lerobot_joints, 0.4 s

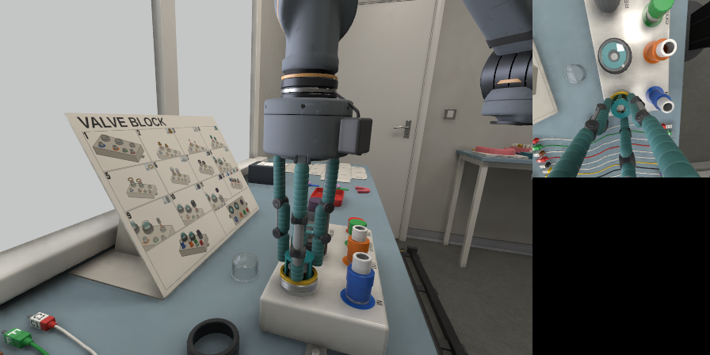R joints 6 -43 44 94 -13 50 -101, 538 227 91, -1 0 -100, -83 -56 1, 36. Torso joints 773. Camera 496 542 269, 27 -94 -22, -96 -28 3
{"j1.pos": 6.2, "j2.pos": -43.0, "j3.pos": 43.6, "j4.pos": 93.9, "j5.pos": -12.6, "j6.pos": 50.1, "j7.pos": -101.0, "grip.pos": 28, "t1.pos": 773.0}

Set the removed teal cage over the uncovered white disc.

{"j1.pos": 6.3, "j2.pos": -43.3, "j3.pos": 43.6, "j4.pos": 94.2, "j5.pos": -12.6, "j6.pos": 49.6, "j7.pos": -100.7, "grip.pos": 39, "t1.pos": 772.9}
